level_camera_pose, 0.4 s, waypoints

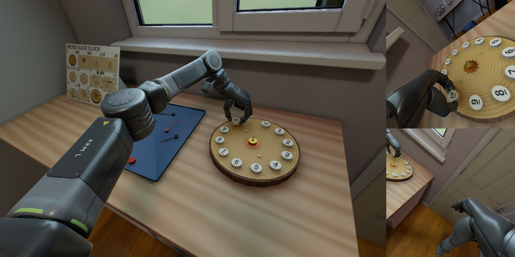R 431 105 -88, 0 100 1, 47 -1 88, 96, tips 15 -12 123, 21 106 124, 4 106 125, -13 107 122, -28 104 102. L 122 406 513, 0 100 1, -96 0 27, 25, tips 14 -25 124, 23 -65 125, 6 -65 125, -11 -43 56, -22 -42 51. Base. Head 29 30. Camera 467, -6 65 76, 100 10 0
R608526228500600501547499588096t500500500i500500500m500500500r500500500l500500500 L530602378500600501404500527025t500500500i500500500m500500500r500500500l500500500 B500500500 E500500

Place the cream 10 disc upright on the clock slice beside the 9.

L530602378500600501404500527010t500491498i499503499m500505498 E499500
